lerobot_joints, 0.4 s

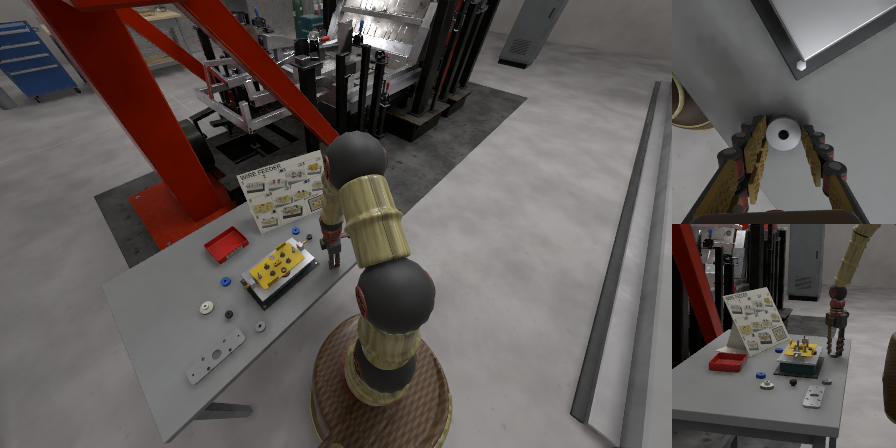R joints 26 13 43 103 -1 21 -91, 435 -200 28, 0 -1 -100, 91 -41 0, 38. Torso joints 257. Base. Camera 34 138 924, 47 -42 -77, -66 -75 0
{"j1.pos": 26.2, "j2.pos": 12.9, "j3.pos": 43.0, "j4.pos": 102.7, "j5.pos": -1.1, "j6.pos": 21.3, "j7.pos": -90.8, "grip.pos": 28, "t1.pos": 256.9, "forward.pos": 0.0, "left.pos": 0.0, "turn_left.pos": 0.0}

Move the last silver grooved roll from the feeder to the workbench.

{"j1.pos": 26.1, "j2.pos": 13.0, "j3.pos": 43.0, "j4.pos": 102.6, "j5.pos": -1.1, "j6.pos": 21.3, "j7.pos": -90.8, "grip.pos": 38, "t1.pos": 256.9, "forward.pos": 0.0, "left.pos": 0.0, "turn_left.pos": 0.0}
